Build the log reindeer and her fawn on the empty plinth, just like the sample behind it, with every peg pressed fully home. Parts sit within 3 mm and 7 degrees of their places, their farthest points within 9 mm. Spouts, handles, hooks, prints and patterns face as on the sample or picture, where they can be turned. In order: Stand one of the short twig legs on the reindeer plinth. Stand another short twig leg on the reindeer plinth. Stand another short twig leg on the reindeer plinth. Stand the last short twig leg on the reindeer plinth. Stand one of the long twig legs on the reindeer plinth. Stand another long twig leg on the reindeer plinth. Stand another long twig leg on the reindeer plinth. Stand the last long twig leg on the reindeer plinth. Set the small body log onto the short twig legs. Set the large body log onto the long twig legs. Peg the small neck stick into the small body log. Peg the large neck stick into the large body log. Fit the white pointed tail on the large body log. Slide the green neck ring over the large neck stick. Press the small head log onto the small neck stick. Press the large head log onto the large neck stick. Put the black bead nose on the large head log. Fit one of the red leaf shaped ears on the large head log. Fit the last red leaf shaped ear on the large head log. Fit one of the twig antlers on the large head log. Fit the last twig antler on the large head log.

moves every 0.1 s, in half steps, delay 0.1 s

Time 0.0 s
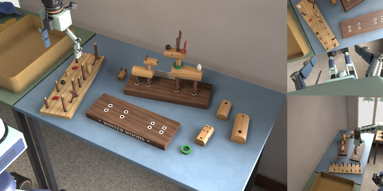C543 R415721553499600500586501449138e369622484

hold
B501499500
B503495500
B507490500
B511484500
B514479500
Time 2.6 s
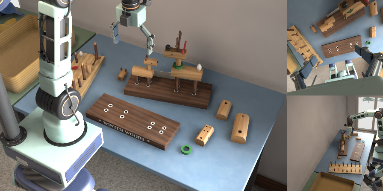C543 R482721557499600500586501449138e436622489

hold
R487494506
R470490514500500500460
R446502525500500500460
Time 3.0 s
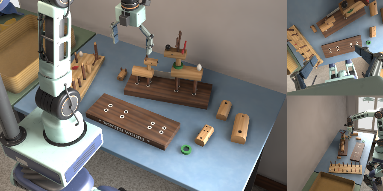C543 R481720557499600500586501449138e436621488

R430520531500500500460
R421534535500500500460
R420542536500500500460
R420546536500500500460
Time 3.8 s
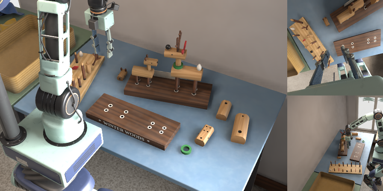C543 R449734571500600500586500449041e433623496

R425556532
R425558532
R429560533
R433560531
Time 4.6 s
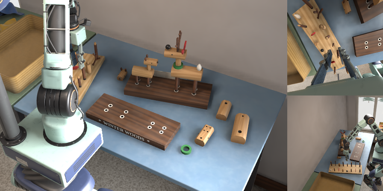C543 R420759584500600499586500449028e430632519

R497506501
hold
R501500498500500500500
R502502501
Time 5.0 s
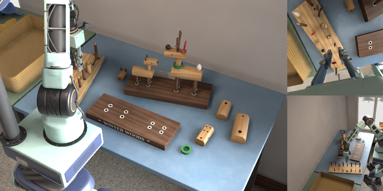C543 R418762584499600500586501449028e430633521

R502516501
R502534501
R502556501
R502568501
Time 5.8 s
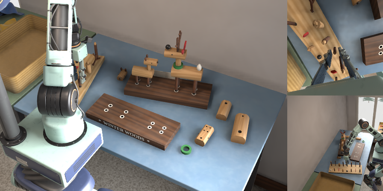C543 R419781585499600499586500449028e430641532

R500514500
hold
hold
R500500500500500500472
R500500500
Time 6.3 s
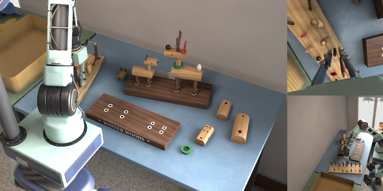C543 R419784585499600500586500449028e430643535

hold
hold
hold
hold
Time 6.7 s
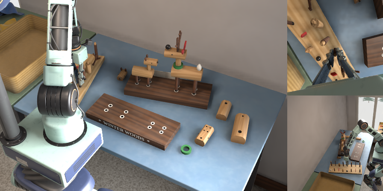C543 R419784585499600500586500449011e430643535

hold
hold
R500478500
R504456498
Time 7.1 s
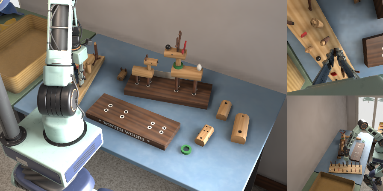C543 R419783585499600499586500449010e430643535

R519452486
R539458473
R561468456
R577476443
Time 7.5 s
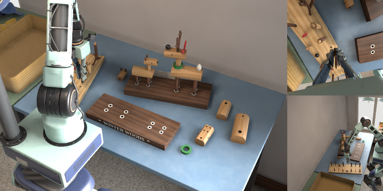C543 R425774581499600500586501449010e432637527

R585482438
R586486436
R586492436
R586494436
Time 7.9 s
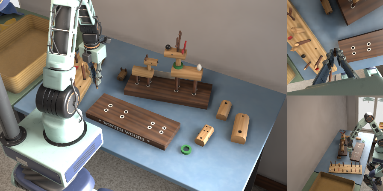C543 R443770567499600500586501449010e439631515

R588494437
R590496434
R587498435
R586498436
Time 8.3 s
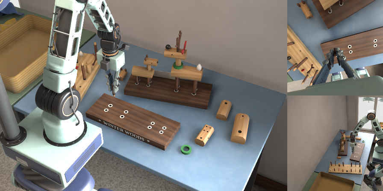C543 R463769553499600500586501449010e445628506

R587500435498498499500
R586502436
R588504437
R589506436
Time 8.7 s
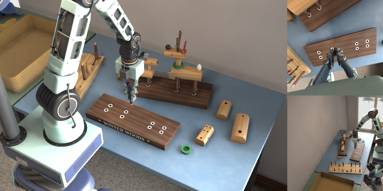C543 R482769539499600500587501450010e452627500

R587508435
R586510436
R585514438
R578518441
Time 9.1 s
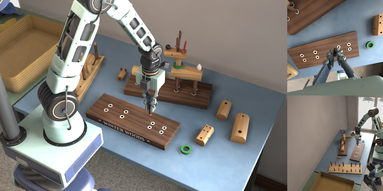C543 R501771526498600500587502450010e461629495

R562522452
R541524469
R520516487
R505506496
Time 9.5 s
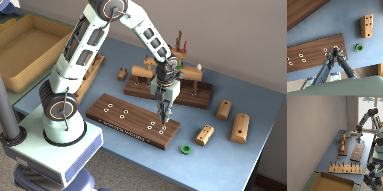C543 R513776517499600500587501450010e470634492

hold
hold
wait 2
R500506500
R500512500
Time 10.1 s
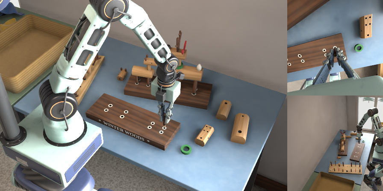C543 R513776517499600500587501450010e471634492

R500514500
R500514500
R500512500
R500510500
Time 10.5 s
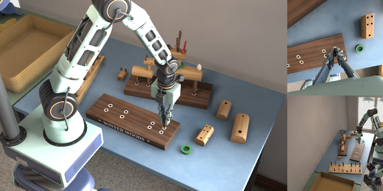C543 R513779517499600500587501450010e473635493

hold
hold
hold
R500506500
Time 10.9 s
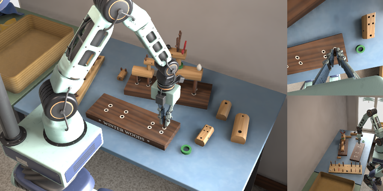C543 R513780517499600500587501450010e473636494

R500512500
R500518500
R500522500
R500528500
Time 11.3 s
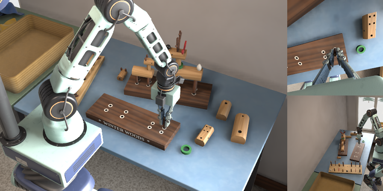C543 R513781517499600500587500450011e474637494

R500528500
R500522500
hold
hold
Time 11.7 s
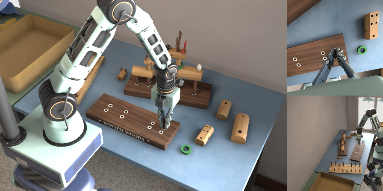C543 R513784517499600500587500450011e476638495

hold
R500508500
R500504500
R500500500
R500498500
hold
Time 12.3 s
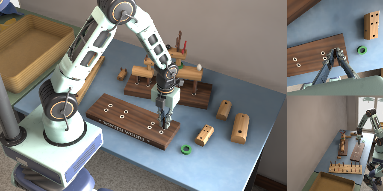C543 R513784517499600500587500450011e476638495

hold
hold
R500500500500500500517
hold
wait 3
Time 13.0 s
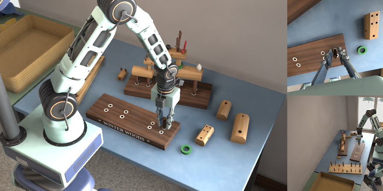C543 R513784517499600500587500450028e476638495

hold
R500480500
R500456500
R496434500
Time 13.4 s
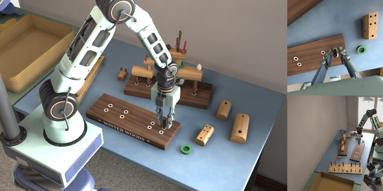C543 R513781517499600500587500450028e475637495

R488424504
R466428519
R443438533
R426452538
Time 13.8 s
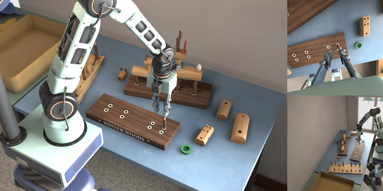C543 R508765520500600500587500450028e462629490

R417464540
R411470543
R408476543
R409482539
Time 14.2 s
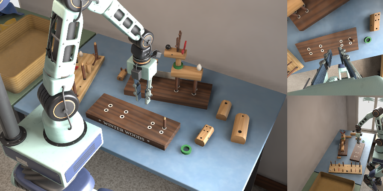C543 R489757528500600500587500450028e447624488

R407484538
R404488538
R404490536
R404494531
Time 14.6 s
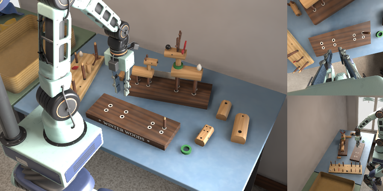C543 R468754536500600499587500450028e436621486

R401496532
R402498530
R401500529502502501500
R400502526
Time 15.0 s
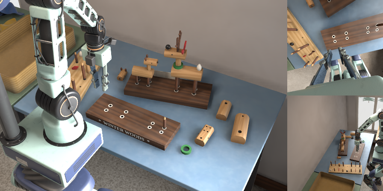C543 R447753542500600499587499450028e430620484

R399504523
R399508523
R398512522
R397516520
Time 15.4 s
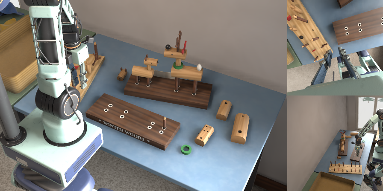C543 R425755547501600500586499449028e428621486

R399518516
R399522513e509512556
R401530513e506518565
R408540510e493522574
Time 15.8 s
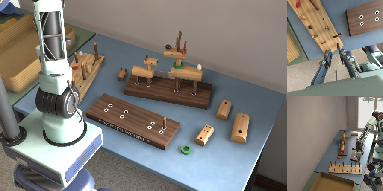C543 R403759549501600499586499450028e428623497

R416548505500500504500e482526576
R443550504e481526564
R473544502e485522545
R490526501e492512523
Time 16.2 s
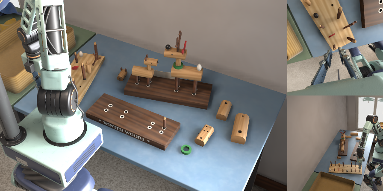C543 R388769551500600499586499450028e425628512

Re498502506
hold
hold
R502518501501500498500
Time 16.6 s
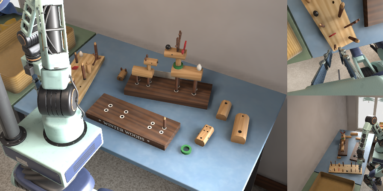C543 R388771551500600499586500449028e424630515

R503536499
R501548498
R501548498
R500540500
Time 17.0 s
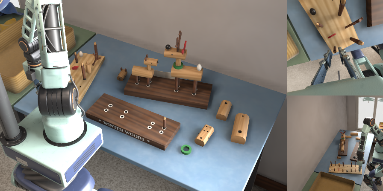C543 R388779551500600500586499449028e421633521

R500526500
R500512500
hold
hold
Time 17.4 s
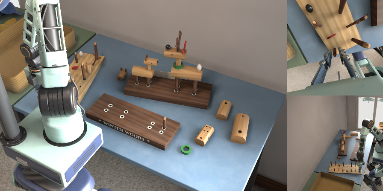C543 R388784551500600500586500449028e418636525

R500500500500500500472
hold
hold
hold
hold
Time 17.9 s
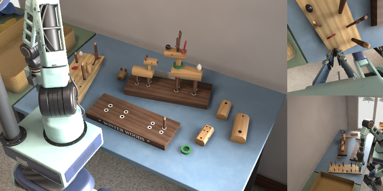C543 R388784551500600500586500449011e418636525

hold
hold
hold
R500478500
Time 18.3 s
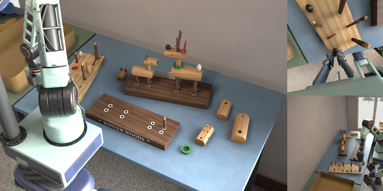C543 R388784551500600500586500449011e418636525

R503452502
R518430502
R534418505
R558422506
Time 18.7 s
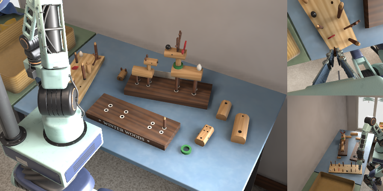C543 R390773551500600500586500449011e423631518

R578436508
R590448508
R598456506
R600466500
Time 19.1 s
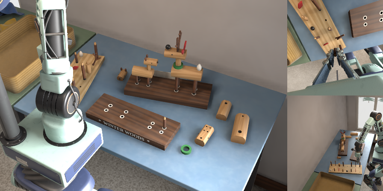C543 R407759553499600500586501449011e430624501

R603472495499500497500
R604478490
R605482489
R603486483
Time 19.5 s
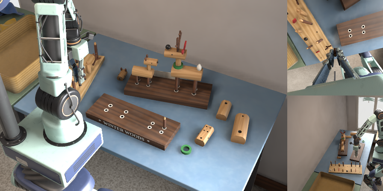C543 R429753552499600500586501449011e431621491

R604488479
R600492474
R600496469
R599500464
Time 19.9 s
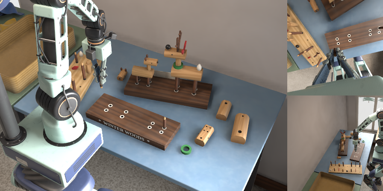C543 R452751547499600500586501449011e433621487

R598504458
R595508456
R593510451
R591514447
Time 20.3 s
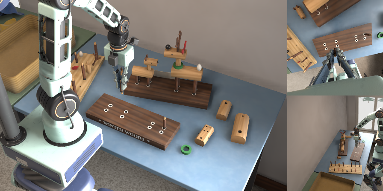C543 R473752538499600500586501449011e437621486

R588518445498498499500
R584526442
R580530442
R575536439e555516495
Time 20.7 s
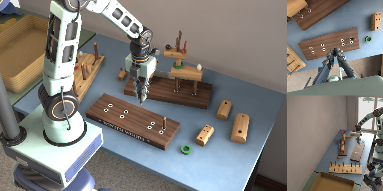C543 R492757526499600500587501450011e446623487

R569546440e562520492
R562558445e568524498
R549566453e569528504
R529562469e559528507
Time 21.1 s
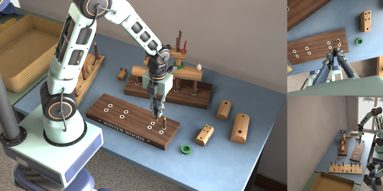C543 R506768514499600500587501450011e460627486

R514550485
R505528496
R500510500
hold
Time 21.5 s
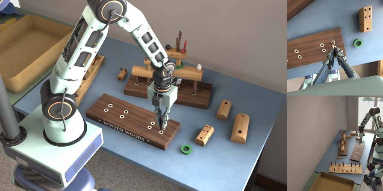C543 R510776511500600500587500450011e470632487

hold
R501506503497500501500
R500512504496500500500
R500514504
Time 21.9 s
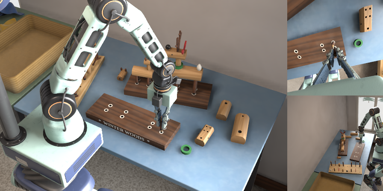C543 R510777511500600498587500450011e470633488

R500512500
R500510500
R500508500
R500506500
